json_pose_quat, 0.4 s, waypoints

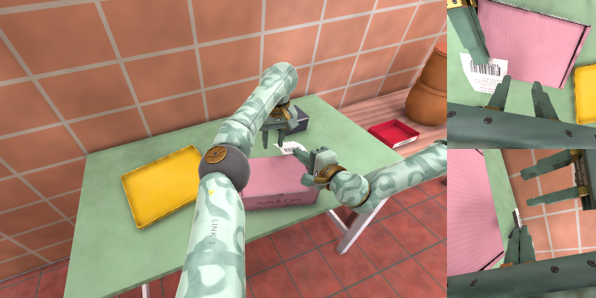R 591 -73 935, 94 25 -21, 21 0 98, 0. L 625 -3 960, -1 -2 -100, 10 99 -2, 36. Base. Camera 149 198 1420, 73 -7 -68, -16 -98 -7
{"right": {"position": [0.591, -0.073, 0.935], "rotation": [0.368, 0.490, 0.603, 0.511], "gripper": 0.000}, "left": {"position": [0.625, -0.003, 0.960], "rotation": [0.005, -0.052, -0.999, 0.009], "gripper": 0.036}, "base": [0.000, 0.000, 0.000]}

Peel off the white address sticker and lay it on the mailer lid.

{"right": {"position": [0.537, -0.004, 0.933], "rotation": [0.379, 0.500, 0.591, 0.506]}, "left": {"position": [0.625, -0.004, 0.960], "rotation": [0.004, -0.052, -0.999, 0.009]}}
